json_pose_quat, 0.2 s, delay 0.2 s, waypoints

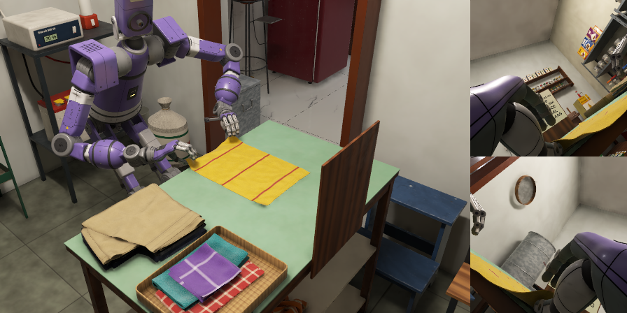R 507 -98 830, 72 47 -50, 39 33 86, 26, tips 15 26 124, 21 67 125, 4 68 125, -12 68 122. L 506 124 830, 73 -46 -50, -38 33 -86, 26, tips 15 -27 124, 21 -67 125, 4 -67 125, -12 -68 121. Base. Camera 1602 -1059 1766, -57 62 -54, 75 66 -2
{"right": {"position": [0.507, -0.098, 0.830], "rotation": [0.252, 0.389, 0.775, 0.429], "gripper": 0.026, "thumb": [0.015, 0.026, 0.124], "index": [0.021, 0.067, 0.125], "middle": [0.004, 0.068, 0.125], "ring": [-0.012, 0.068, 0.122]}, "left": {"position": [0.506, 0.124, 0.830], "rotation": [0.256, -0.389, 0.775, -0.428], "gripper": 0.026, "thumb": [0.015, -0.027, 0.124], "index": [0.021, -0.067, 0.125], "middle": [0.004, -0.067, 0.125], "ring": [-0.012, -0.068, 0.121]}, "base": [0.000, 0.000, 0.000]}

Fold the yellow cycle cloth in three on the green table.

{"right": {"position": [0.512, -0.098, 0.830], "rotation": [0.199, 0.417, 0.791, 0.401], "thumb": [0.015, 0.026, 0.125], "middle": [0.004, 0.067, 0.124]}, "left": {"position": [0.514, 0.124, 0.830], "rotation": [0.199, -0.419, 0.791, -0.399], "thumb": [0.015, -0.026, 0.124], "middle": [0.004, -0.068, 0.125]}}
